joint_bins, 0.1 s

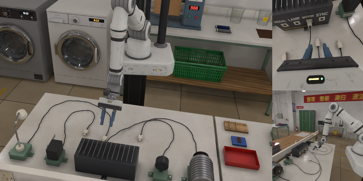R joints 18 46 128 -5 -33 1, 569 -155 78, 61 -15 -78, -24 -97 0, 36. Torso joints 594. Camera 1617 -79 998, -82 4 -56, 1 100 6

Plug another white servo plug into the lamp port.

128 131 126 128 127 128 83 128
